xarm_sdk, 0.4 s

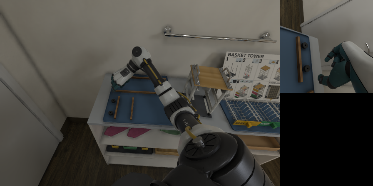R 532 -342 124, 38 14 -91, -11 99 11, 23, tips 15 20 124, 15 73 125, 6 44 74, -10 40 66, -22 39 60. Base. Head -43 43. Camera 84 -62 627, 49 -50 -72, -68 -73 4
arm.set_servo_cartesian([531.8, -341.9, 123.5, 173.4, 23.1, -176.2])
arm.set_gripper_position(203)
arm.move_thumb(15.0, 20.5, 124.2)
arm.move_index(15.4, 73.1, 125.0)
arm.move_middle(6.0, 43.6, 73.9)
arm.move_ring(-9.8, 40.2, 66.3)
arm.move_little(-21.5, 39.1, 59.9)
base.move(0.0, 0.0, 0.0)
head.move(-43.0, 43.0)

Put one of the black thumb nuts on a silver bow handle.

arm.set_servo_cartesian([538.4, -322.1, 55.6, 179.4, 29.7, -166.7])
arm.move_thumb(15.2, 20.4, 124.2)
arm.move_index(15.3, 73.1, 125.0)
arm.move_middle(6.0, 42.9, 74.1)
arm.move_ring(-10.7, 40.3, 65.9)
arm.move_little(-21.3, 39.1, 60.0)
head.move(-42.9, 42.8)
